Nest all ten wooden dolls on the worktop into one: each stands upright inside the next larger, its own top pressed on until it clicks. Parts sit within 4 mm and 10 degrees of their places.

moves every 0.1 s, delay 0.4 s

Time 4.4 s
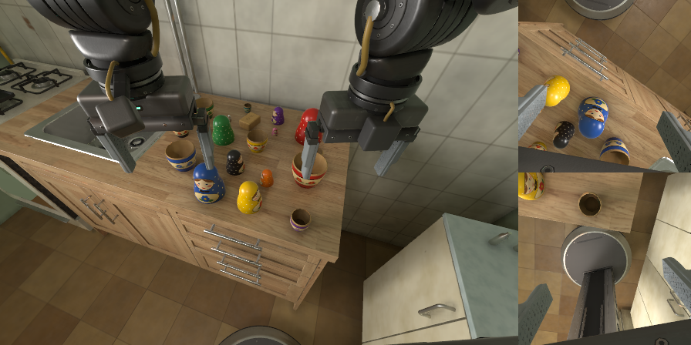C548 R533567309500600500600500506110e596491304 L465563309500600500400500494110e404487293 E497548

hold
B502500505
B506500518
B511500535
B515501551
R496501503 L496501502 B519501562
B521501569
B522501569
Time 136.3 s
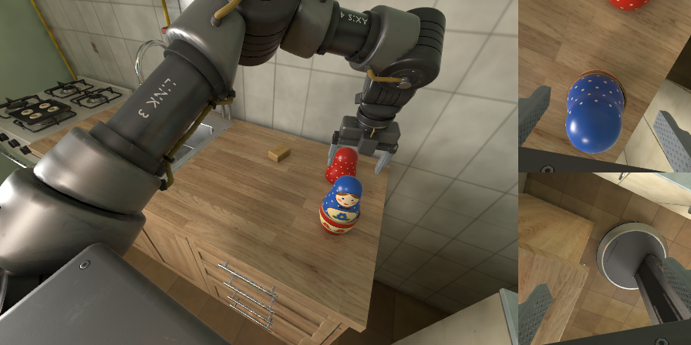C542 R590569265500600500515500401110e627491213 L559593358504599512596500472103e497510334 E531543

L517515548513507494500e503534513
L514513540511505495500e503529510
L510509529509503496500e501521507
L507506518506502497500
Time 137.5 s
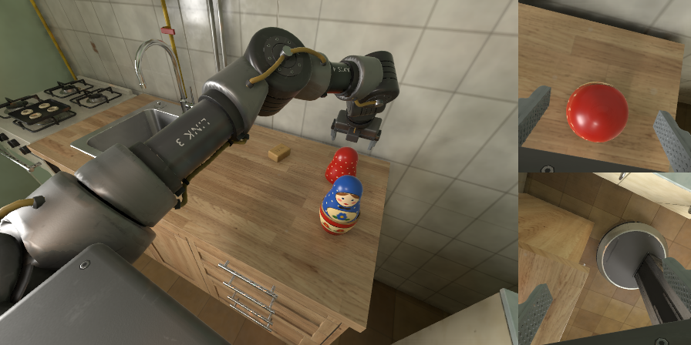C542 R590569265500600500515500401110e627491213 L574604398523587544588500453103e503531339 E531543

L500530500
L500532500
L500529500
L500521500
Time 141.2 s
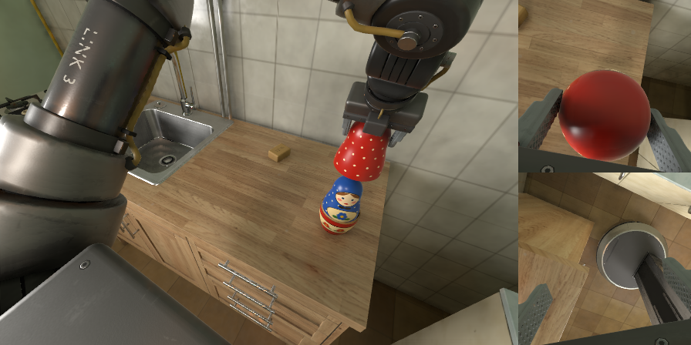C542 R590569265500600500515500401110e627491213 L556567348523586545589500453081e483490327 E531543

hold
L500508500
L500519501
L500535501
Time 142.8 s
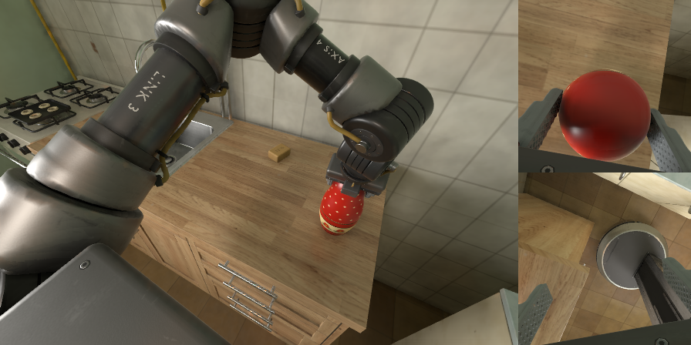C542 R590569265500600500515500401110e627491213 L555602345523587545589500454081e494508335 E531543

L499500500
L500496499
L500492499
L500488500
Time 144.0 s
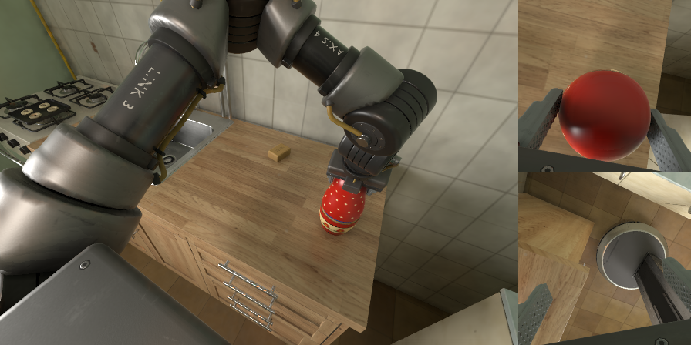C542 R590569265500600500515500401110e627490213 L555599345523587544589500454081e492506334 E531543

L499487499
L499487499
L499495499
L499505499
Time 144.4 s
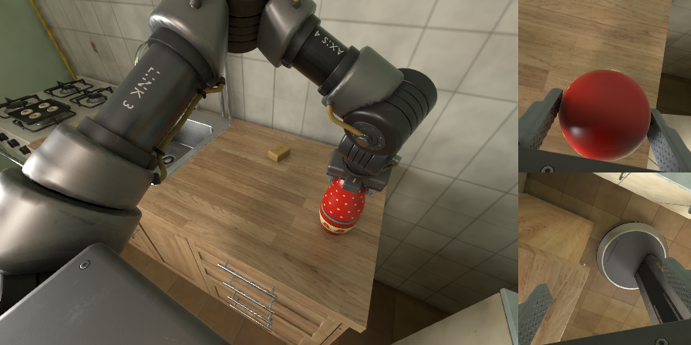C542 R590569265500600500515500401110e627490213 L555599345523587544589500454081e492506334 E531543

L500513500
L500515500
L500515500
L500512500
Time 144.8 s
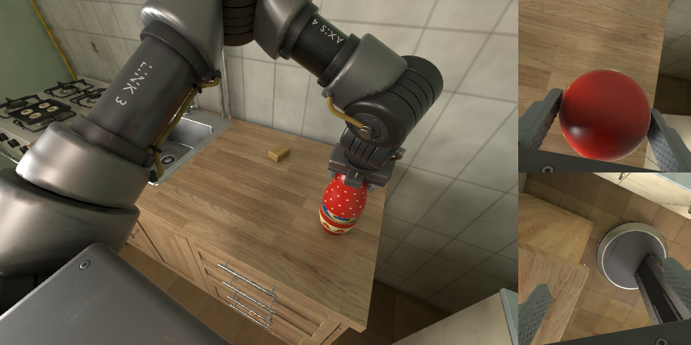C542 R590569265500600500515500401110e627491213 L555595345523586544589500454081e491503334 E531543

L499511499
hold
hold
L500503500
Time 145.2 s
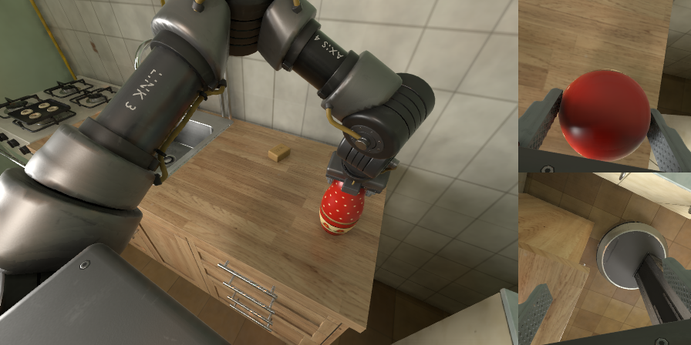C542 R590569265500600500515500401110e627490213 L555601345523587544589500454081e492507335 E531543

hold
hold
hold
L499498500
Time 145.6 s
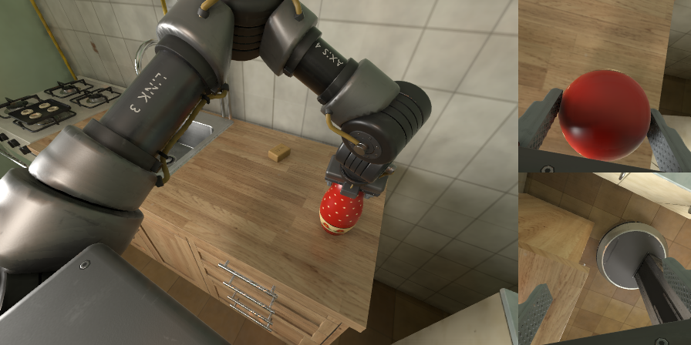C542 R590569265500600500515500401110e627491213 L555602345524586545589500454081e494508335 E531543

L499494500e498493497
L500489500
L500486500
hold
L499495499
L500497499
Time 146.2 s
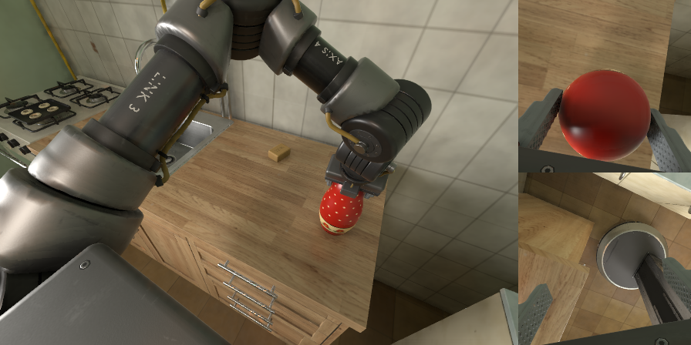C542 R590569265500600500515500401110e627491213 L555602345523587544589500453081e493508335 E531543

hold
hold
hold
hold
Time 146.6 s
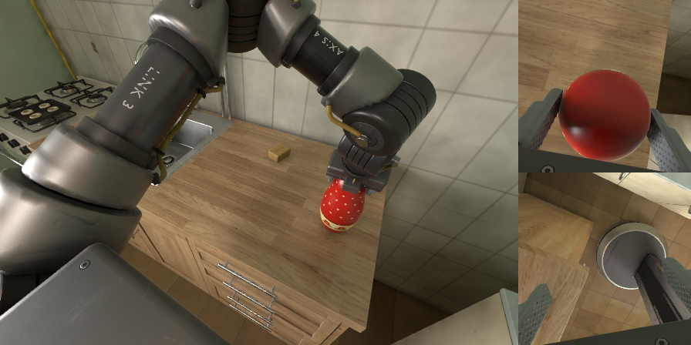C542 R590569265500600500515500401110e627491213 L555599345523587544589500454081e492505334 E531543

L499502500
L499506500
L499509500
L500509499501500500529
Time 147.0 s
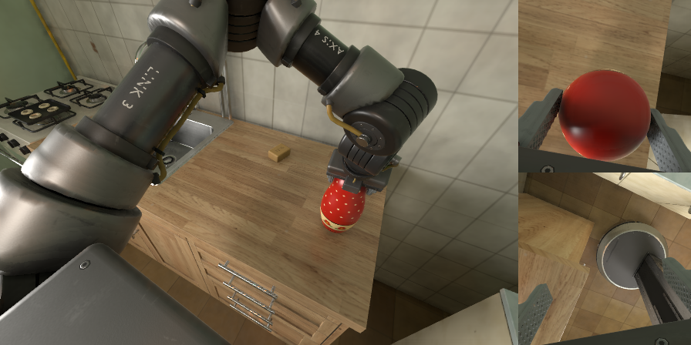C542 R590569265500600500515500401110e627491213 L555599345523587544589500454081e492505334 E531543

hold
hold
L499500500
hold
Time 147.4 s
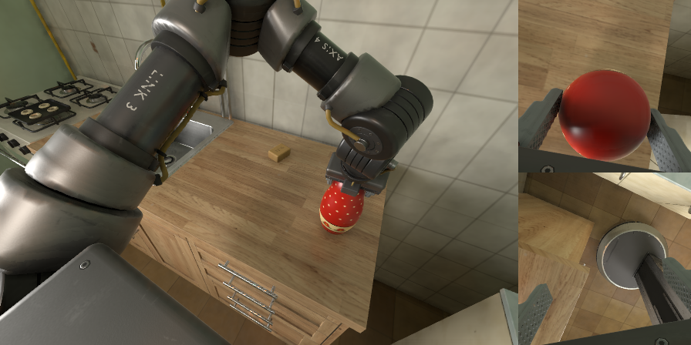C542 R590569265500600500515500401110e627491213 L555602345523587544589500454081e493507334 E531543

hold
hold
hold
L500492500
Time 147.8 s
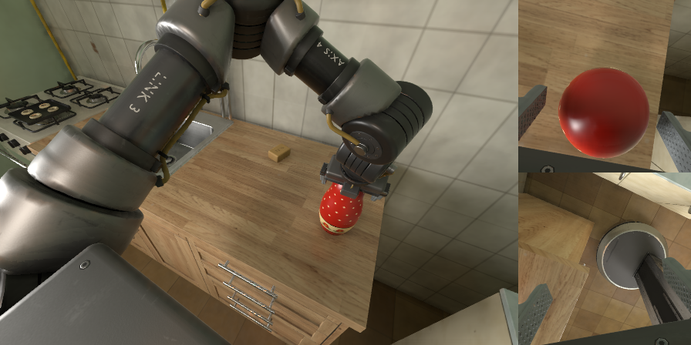C542 R590569265500600500515500401110e627491213 L555602345523586545589500453110e494508335 E531543

L500483500
L499470499
L497462495
L492458484e484469484
L485460472e484467480
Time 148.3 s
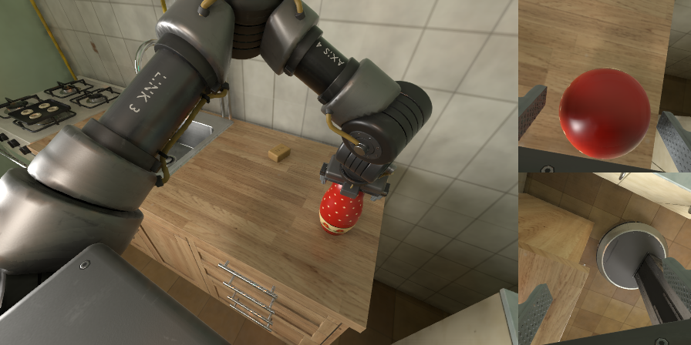C542 R590569265500600500515500401110e627491213 L555602345523586545589500453110e493507335 E531543

L480465463e485468478
L479468460e486470478
L481474464e487475479
L485478471e489479481
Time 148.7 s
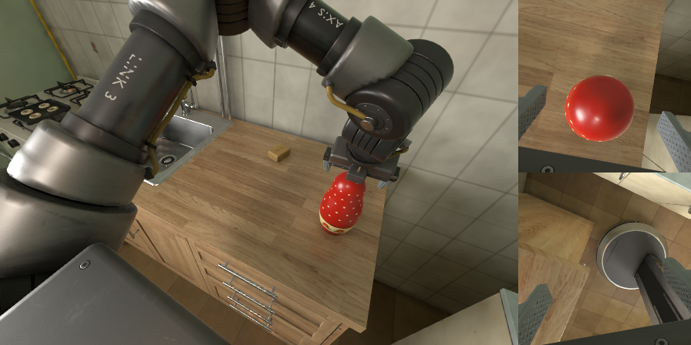C542 R590569265500600500515500401110e627491213 L554588343523586545589500454110e488498331 E531543

L490483480
L494487489
L497493495
hold
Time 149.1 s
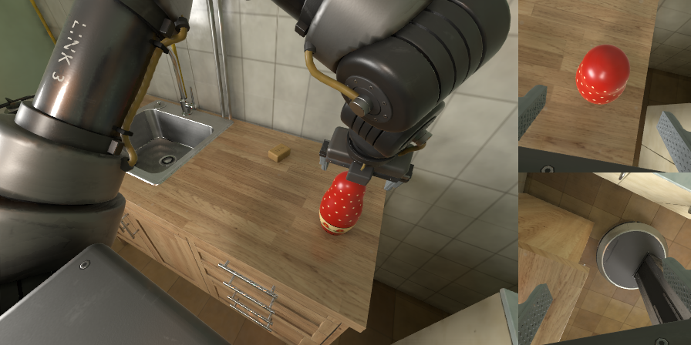C542 R590569265500600500515500401110e627491213 L547577331524586545589500453110e483487322 E531543

hold
hold
hold
hold
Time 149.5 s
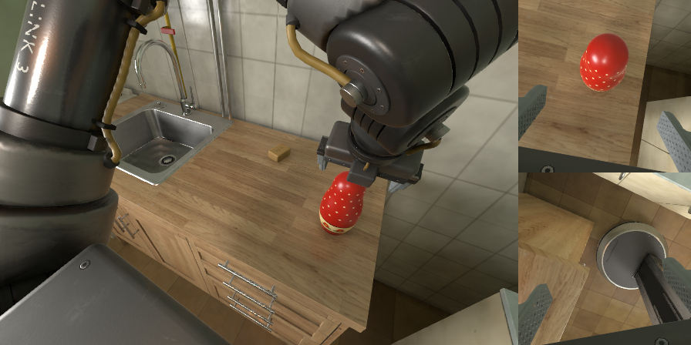C542 R590569265500600500515500401110e627491213 L543570323524586545589500453110e480482318 E531543

hold
hold
hold
hold
